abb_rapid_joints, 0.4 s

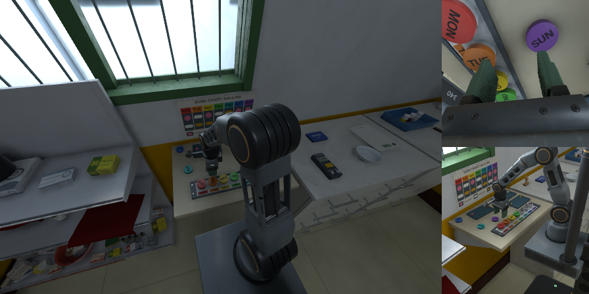R joints -9 16 122 0 43 -71, 430 55 64, 0 0 -100, 98 -18 0, 55. Torso joints 480. Base. Camera 16 142 649, 66 -21 -72, -30 -95 0
MoveAbsJ [-8.5,15.8,121.7,-0.1,42.6,-71.2], vmax, fine, tool0;
g_MoveTo 55.3;
Set_torso [480.2];
Set_base [0.0,0.0,0.0];

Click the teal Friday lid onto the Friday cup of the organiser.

MoveAbsJ [-19.3,27.1,104.6,-0.1,48.4,-61.0], vmax, fine, tool0;
